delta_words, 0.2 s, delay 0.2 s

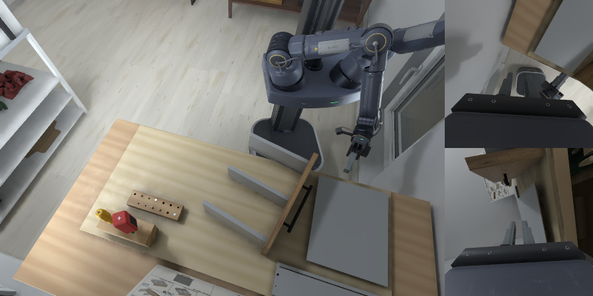R 461 894 432, -50 19 -84, 21 97 9, 14. L 696 697 369, 0 100 0, -100 0 -4, 26. Base. Camera 988, -1 86 51, 100 2 0

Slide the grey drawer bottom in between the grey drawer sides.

R right 46 down 52 away 9 tipnear 6 ccw 12 tipleft 9 L right 0 tipaway 0 B500500500
